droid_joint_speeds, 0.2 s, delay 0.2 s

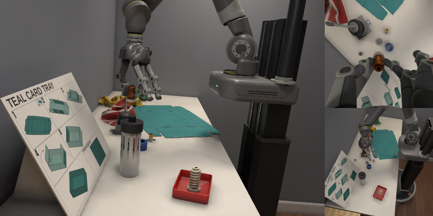R joints 20 23 44 119 -37 54 -117, 493 140 205, 0 0 -100, -77 63 0, 23, tips 0 -25 175, 30 100 174, 0 21 178, -30 108 170. Torso joints 878. Camera 456 1182 405, -8 -97 -24, -100 6 8

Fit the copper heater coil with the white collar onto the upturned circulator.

[0.47, -0.26, 0.07, -0.13, 0.16, 0.36, -0.88, 0.95, 0.000, 0.000, 0.000, 0.000, 0.000, 0.000, 0.000, 0.000, 0.000, 0.000, 0.000, 0.000, 0.000]
